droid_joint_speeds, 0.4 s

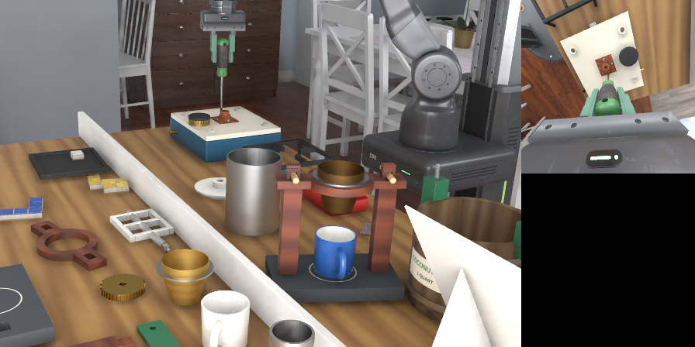R joints 40 38 71 0 71 66, 442 -399 1016, 0 1 -100, 96 -27 0, 33. Torso joints 453. Base. Camera 1314 1323 1403, -47 -81 -34, -87 49 4

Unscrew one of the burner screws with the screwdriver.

[-0.01, 0.00, 0.04, -0.01, -0.05, 1.66, 0.79, 0.000, 0.000, 0.000, 0.000]
